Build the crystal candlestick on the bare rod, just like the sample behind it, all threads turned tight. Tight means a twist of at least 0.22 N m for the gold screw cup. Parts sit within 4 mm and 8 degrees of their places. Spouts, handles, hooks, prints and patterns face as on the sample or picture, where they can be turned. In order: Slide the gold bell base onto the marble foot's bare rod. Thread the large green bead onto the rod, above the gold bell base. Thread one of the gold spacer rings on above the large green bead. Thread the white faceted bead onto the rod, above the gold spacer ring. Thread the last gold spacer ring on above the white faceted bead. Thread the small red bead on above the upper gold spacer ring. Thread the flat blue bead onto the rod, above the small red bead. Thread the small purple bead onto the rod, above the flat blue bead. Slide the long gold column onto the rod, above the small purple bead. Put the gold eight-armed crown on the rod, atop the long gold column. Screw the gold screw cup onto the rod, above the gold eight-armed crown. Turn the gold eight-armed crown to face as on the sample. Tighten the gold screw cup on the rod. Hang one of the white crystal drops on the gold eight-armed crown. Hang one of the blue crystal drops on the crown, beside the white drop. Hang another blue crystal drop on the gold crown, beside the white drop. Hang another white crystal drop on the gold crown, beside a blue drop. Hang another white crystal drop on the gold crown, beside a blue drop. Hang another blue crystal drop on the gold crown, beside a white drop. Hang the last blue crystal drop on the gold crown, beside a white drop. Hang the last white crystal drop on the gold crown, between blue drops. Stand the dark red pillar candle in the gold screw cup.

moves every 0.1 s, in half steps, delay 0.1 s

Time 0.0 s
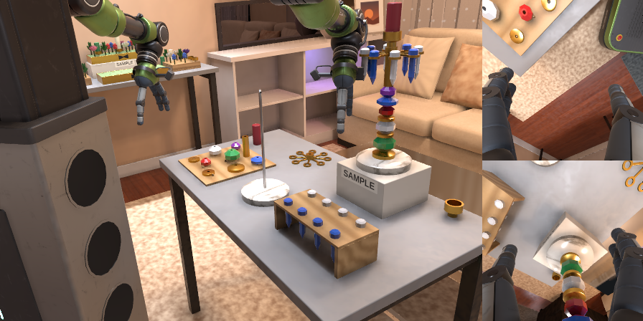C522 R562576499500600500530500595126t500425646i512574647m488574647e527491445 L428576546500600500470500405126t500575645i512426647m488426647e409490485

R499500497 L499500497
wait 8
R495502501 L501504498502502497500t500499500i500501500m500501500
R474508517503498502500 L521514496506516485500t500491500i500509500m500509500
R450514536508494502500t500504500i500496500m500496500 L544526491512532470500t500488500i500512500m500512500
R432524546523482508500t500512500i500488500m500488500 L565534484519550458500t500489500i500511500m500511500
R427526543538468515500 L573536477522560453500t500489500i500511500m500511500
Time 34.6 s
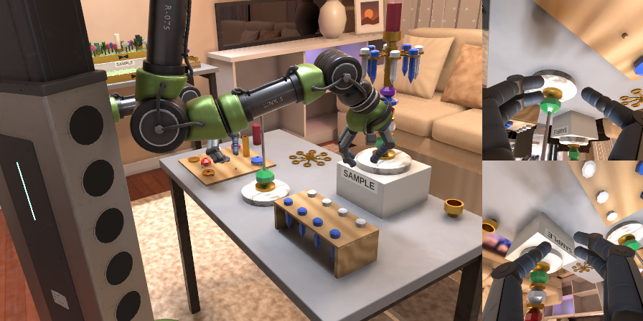C522 R564586456504594534401500512031t500476646i512524647m488524647e460549426 L484611530536591479550501587046t500532630i512470631m488469631e382552483

L412526622508462498500t500497499i500502499m500502499
L414526626507462500500t500499500i500501500m500501500
L414518626507464500500t500502501
L414510626505466499500
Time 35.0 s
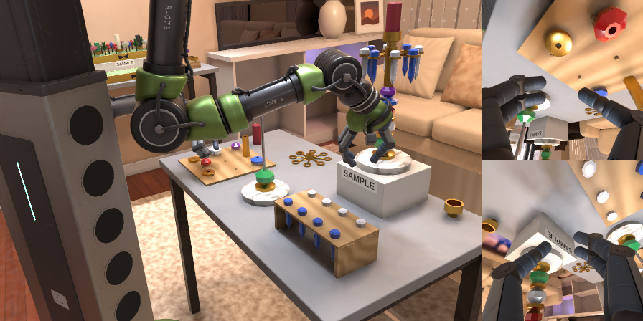C522 R564586456504594534401500512031t500476646i512524647m488524647e460549426 L470614550541591489532498595039t500528629i512472630m488471630e381552480

L417508621505470499500
L423510610505474499500
L438518589504482500500
L456522565503488499500
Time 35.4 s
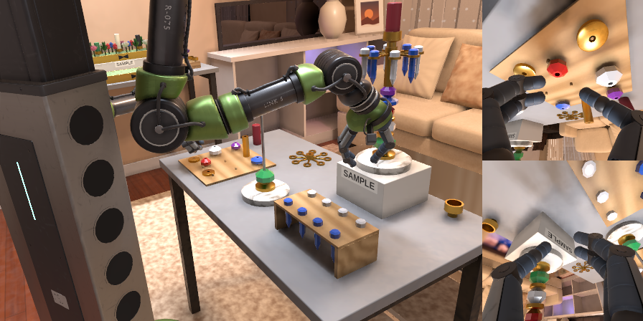C522 R564587456504594534401500512031t500476646i512524647m488524647e460549426 L458615569543590498515495599042t500530629i512471631m488471631e385552481

L475520536
L487514518
hold
L497504501
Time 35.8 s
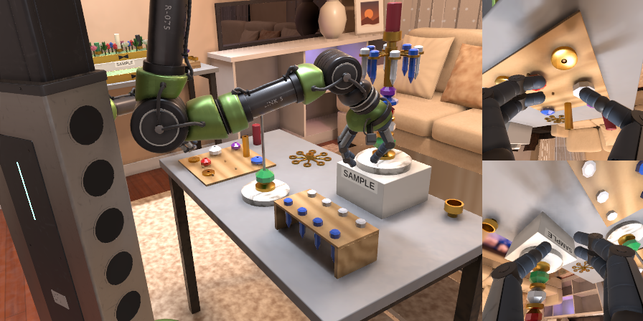C522 R564587457504594534401500512031t500476646i512524647m488524647e460549426 L452618577543590501510494599042t500530629i512471631m488471631e388552484

hold
hold
L499518497
L499534497
L499546497
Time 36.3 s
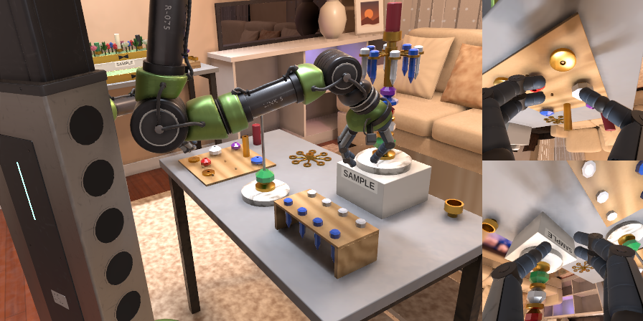C522 R564587456504594534401500512031t500476646i512524647m488524647e460549426 L452619577543590501510494599042t500530629i512471631m488471631e388552484

L500548500
L500544500
L498536499502500501500
L498528499
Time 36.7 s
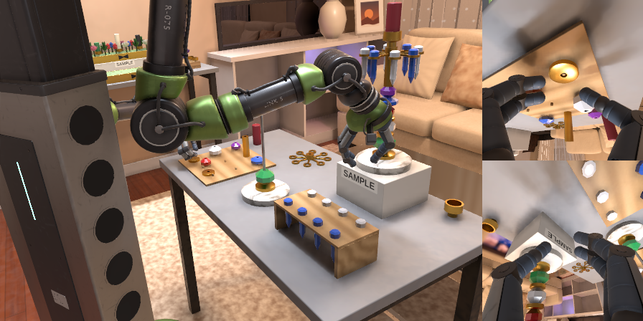C522 R564587456504594534401500512031t500476646i512524647m488524647e460549426 L452626577543590501510494599042t500530629i512471631m488471631e389552486

L499522497
hold
hold
L498504499
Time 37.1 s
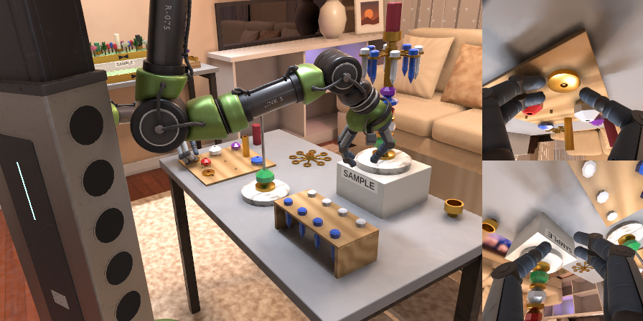C522 R564586456504594534401500512031t500476646i512524647m488524647e460549426 L452629577543590501510494599042t500530629i512471631m488471631e389552487

Lt500496500i500504500m500504500
Lt500488500i500512500m500512500
Lt500488500m500512500
Lt500499500i500501500m500501500
Lt500498498i500502499m500499499
